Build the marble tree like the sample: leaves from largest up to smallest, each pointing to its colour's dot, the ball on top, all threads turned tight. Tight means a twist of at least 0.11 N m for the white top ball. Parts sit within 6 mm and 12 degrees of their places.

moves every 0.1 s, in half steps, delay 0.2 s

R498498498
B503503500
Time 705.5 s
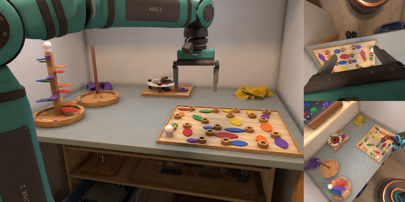C518 R533555444500600500402500522110

B509510500
B519521500
B528531500
B536539501
B540545501
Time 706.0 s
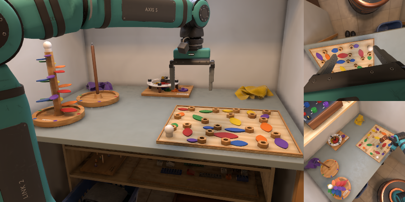C518 R529555450500600500402500522110

B544549501
B544549500
B543547500
B539543501
B533537501
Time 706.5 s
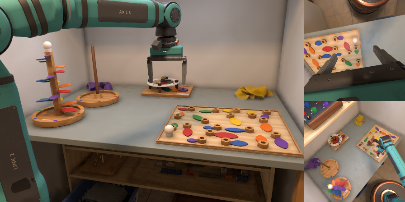C518 R510555476500600500402500521110

B525528501
B516518500
hold
R500498498
hold
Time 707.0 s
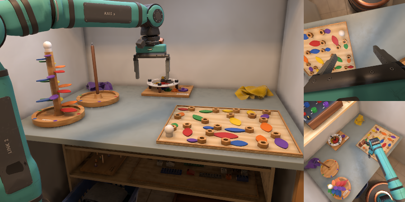C518 R498555492500600500402500521110

hold
hold
hold
hold
R516512493500506500460
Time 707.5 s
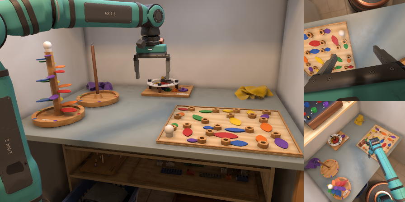C518 R499555492500600500402500521110

R537528488500516500460
R568550480500530500460
R590564472500546500468
R610576466500562498500
R621582463500576498500
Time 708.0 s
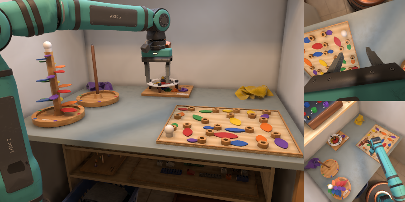C518 R506560490500600500405500531058

R627586462500584498500
R627588462498590498500
R627592462498588498500
R623594463498584498500
R612594467500572498500
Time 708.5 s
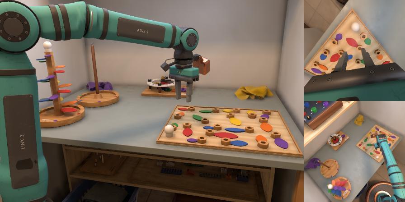C518 R531578483499600500436500577042

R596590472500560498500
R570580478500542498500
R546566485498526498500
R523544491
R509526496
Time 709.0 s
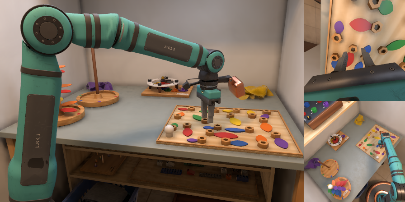C518 R552597477499600500477500597042

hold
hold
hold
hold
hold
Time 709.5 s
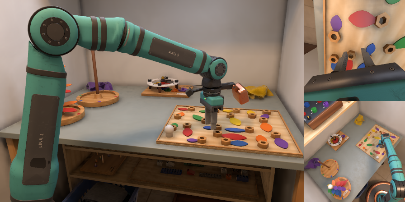C518 R554602477500600500480500598042

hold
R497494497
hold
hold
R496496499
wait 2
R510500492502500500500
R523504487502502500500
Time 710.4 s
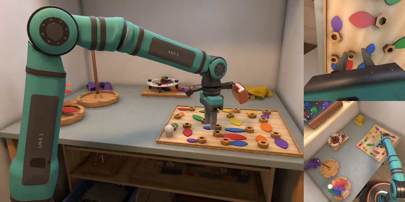C518 R554602477500600500480501598042

R535506481
R537510481
R526518485
R512528490
R503530497
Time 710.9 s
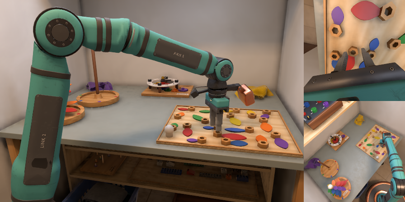C518 R559604474500600500481500598042

R498526498
R498516500
R498506500500500500488
R498500500
hold
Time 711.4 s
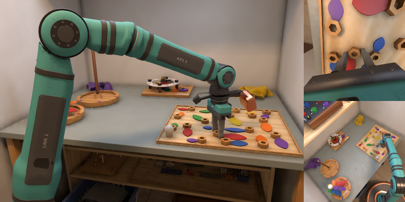C518 R560609473500600500481500598042

hold
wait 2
R490476506
R480452516
R459426536
R439410554
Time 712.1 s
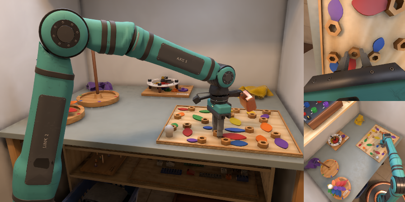C518 R560608474500600500481500598032

R419404573
R406402586
R398406595
R395410600500498500500
R392414602
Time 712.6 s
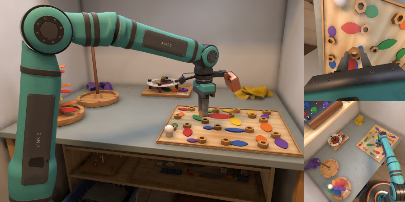C518 R546590487500600500481500598032

R392416602
R390418603502498500500
R388420603
R387422605502498500500
R387424605
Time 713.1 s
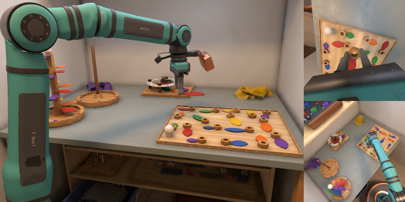C518 R524573508501600500480500598032

R387426607502498500500
R387428607
R387430607500496502500
R385430606
R385432608
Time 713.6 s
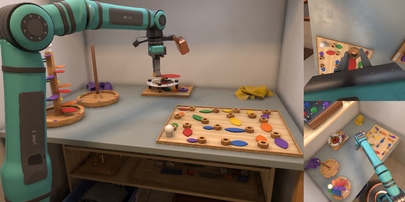C518 R501558530501600500478500598032

R385432608502498500500
R384434610502498500500
R384436610
R384438610
R384440610502498502500
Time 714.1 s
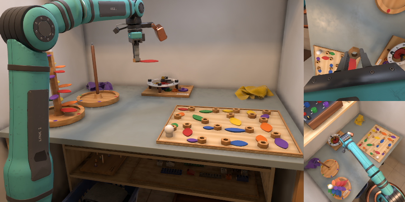C518 R477544552501600500477500597032

R382440610
R382442610500496500500
R382444612
R382448612
R382450612502498502500
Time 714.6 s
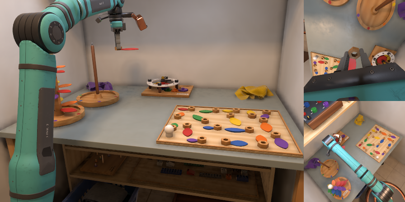C518 R453532575501600500475500597032

R384454612
R389462607
R397472596
R416486578
R436494560
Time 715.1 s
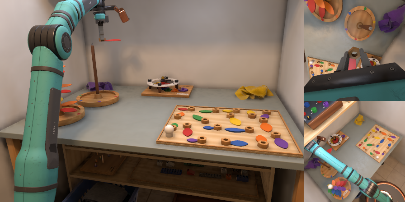C518 R429522598501600500474500597032

R461500539
R477502522
hold
hold
hold
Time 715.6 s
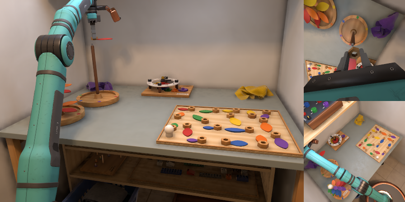C518 R418521609501600500474500597032

hold
hold
hold
R505498497
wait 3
R501498496
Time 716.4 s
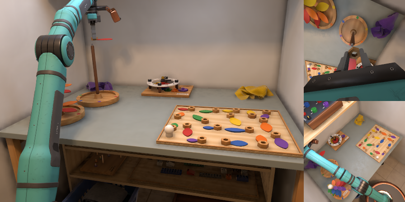C518 R419522609500600500474500597032

hold
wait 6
R484504488500498500500
R471514483
R471526483
R482534490
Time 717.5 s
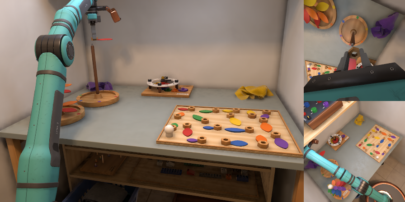C518 R418522609500600500474500597032

R495538495
R500540498
R501540496500500500500
R501542496500500502500
R498546498494500517500
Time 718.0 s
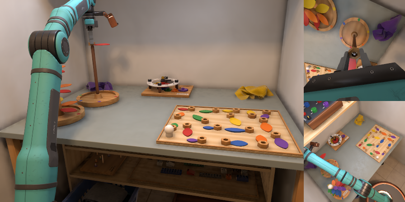C518 R414529607500600500473500596032

R498548498490500537500
R500548498487500552500
R501546496485500558500
R499548496483500560500
R499554496483500558500
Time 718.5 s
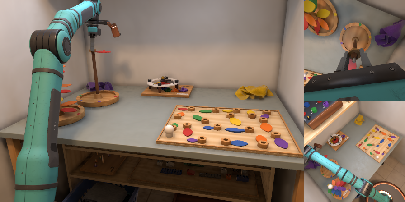C518 R414539607485599496473500596032

R499574496483500558500
R498592498486500556500
R500614498489500541500
R500632498
R498642498
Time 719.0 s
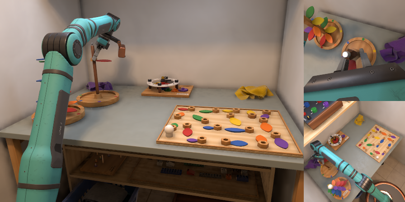C518 R414553607446583485473500596032

R498646498
R498648498
R500644498
R500616498
R501580496
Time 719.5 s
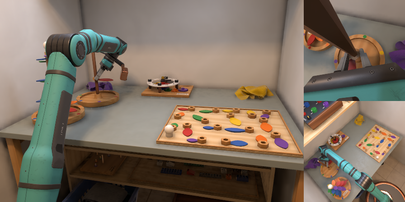C518 R414582607438577482473500596032

R501540496
R500518498500500500510
R500506498500500500500
hold
hold
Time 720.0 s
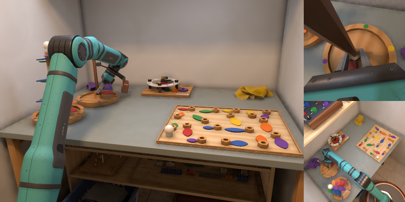C518 R414599607438577483473500596040

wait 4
R498496500
hold
hold
R498496498
hold
hold
R516480503
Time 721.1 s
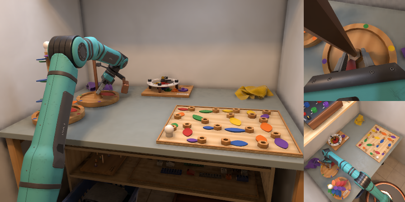C518 R414599607438577482473500596042

R536464506502502500500
R573452495502506498500
R601454479503514497500
R626464458501524494500
R639474442502532490500
R648484432501540488500
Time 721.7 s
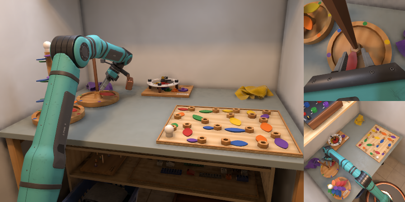C518 R423594607438577485476500597042

R651488428501544486500
R651492426499548485500
R651494426499552485500
R651496424498556483500
R651498424496560483500
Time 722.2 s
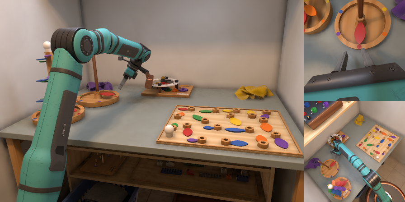C518 R453590594442582502503500600042

R652498422494562482500
R652500422492566482500
R652500420490566481500
R652500420490568481500
R655500419487570483500
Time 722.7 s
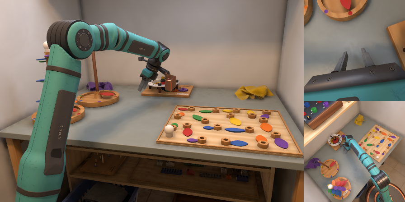C518 R485590578457588521545500589042

R653502416485572484500
R653502416483572486500
R654502414482572488500
R652502414482570490500
R652504412481570492500
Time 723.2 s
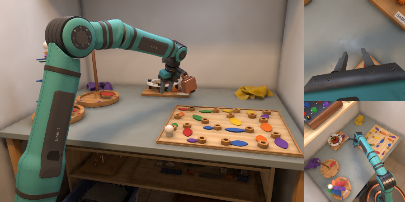C518 R517591562480594529582501557042

R650506412481570494500
R650506410481570494500
R648506409480568496500
R648504409482566498500
R646506411481562502500
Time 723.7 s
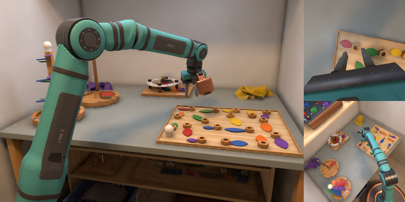C518 R549592544497598522600501510042

R646508411483560502500
R644510410483558502500
R644512410485554503500
R642512410487550505500
R640514412489546506500
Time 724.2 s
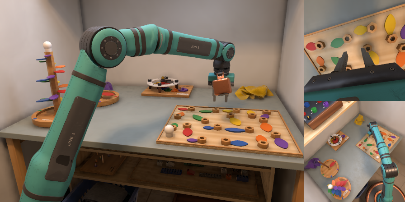C518 R579594525503600509594500465042

R631518416491540504500
R619520423493534503500
R595522439496524501500
R571522456498516502500
R541516472
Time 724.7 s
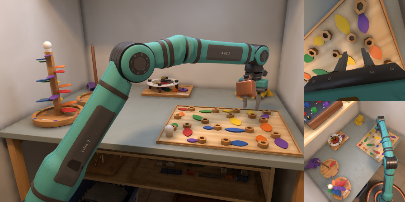C518 R608598508501600500578500437042

R519512486
hold
hold
hold
hold
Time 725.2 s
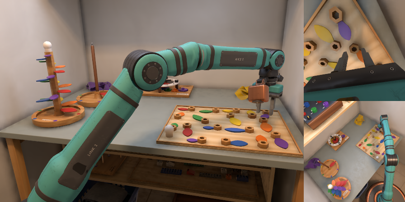C518 R618601502500600499573500432042

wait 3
R496496499
hold
hold
R496516499502500498500
R496536501502498498500
R496544499
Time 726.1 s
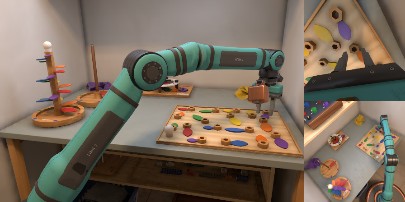C518 R618602502500600499573499432042

R498536500
R498518500
R498506500502500498488
hold
hold
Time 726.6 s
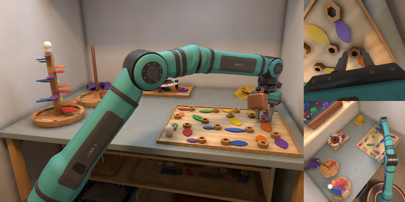C518 R618609502500600500574500433042

R498496498500500500500
hold
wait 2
R487476503
R473452511
R447428527500494500500
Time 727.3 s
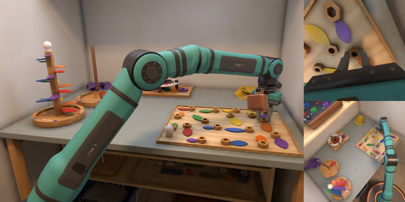C518 R618609502501600501574500433032

R422414540500486500500
R398410554500476500500
R383410561500470500500
R373412567500464500500
R368416570500458500500
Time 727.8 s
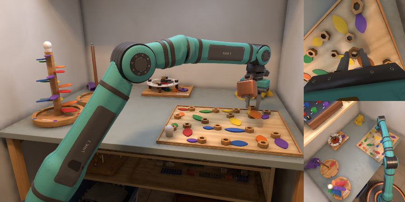C518 R604595509501600500579500439032

R366420571500454500500
R364422569500452500500
R364426569500448500500
R364428571500446502500
R362430572500444502500
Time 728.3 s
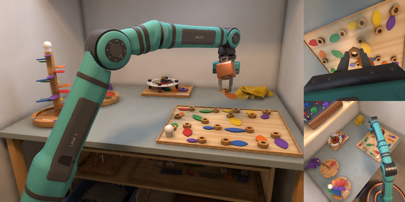C518 R577579524501600500594499466032

R362430572500442500500
R360432572502440500500
R360432572502438500500
R362436572502436502500
R362436572500436502500
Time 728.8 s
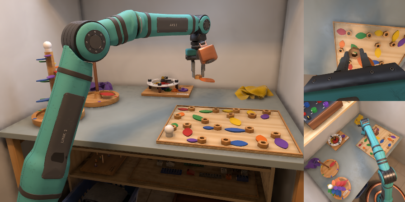C518 R549564539501600500600499508032

R362438572500434500500
R360436572500434500500
R359438574502434500500
R359440574502436500500
R357440574502436500500
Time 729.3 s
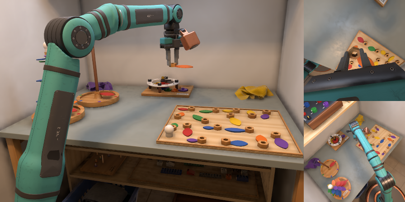C518 R520552554500600500585500552032

R357442574500436500500
R357442574500436500500
R357446574500438502500
R357446574502440502500
R357446574502442502500
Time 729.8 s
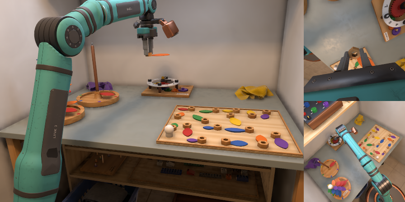C518 R491540570501600500552500585032

R357448575502444500500
R357450575500446500500
R355452575500448500500
R355454575500452502500
R355458575502456502500
